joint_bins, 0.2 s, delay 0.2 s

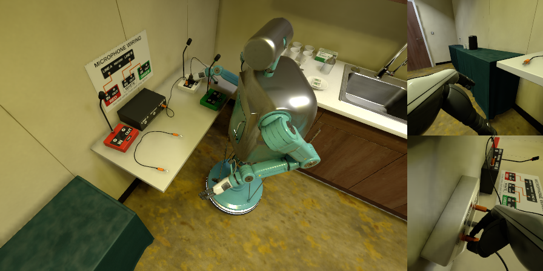R joints -20 14 45 111 60 -36 -100, 353 -570 56, 49 -69 -53, 84 54 7, 5, tips 11 32 124, 16 58 126, 6 45 63. L joints -45 -6 4 126 -22 -17 72, 285 248 -26, 56 -32 -76, -63 -77 -14, 96, tips 15 12 123, 21 -106 124, 4 -106 125. Torso joints 315. Base. Camera 387 654 960, -8 -60 -80, -100 6 6

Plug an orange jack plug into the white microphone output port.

127 127 128 130 127 128 129 40 130 122 128 127 136 128 128 127 130 128 128 128 128 128 128 128 255 128 128 128 128 128 128 128 128 128 128 128 128 128
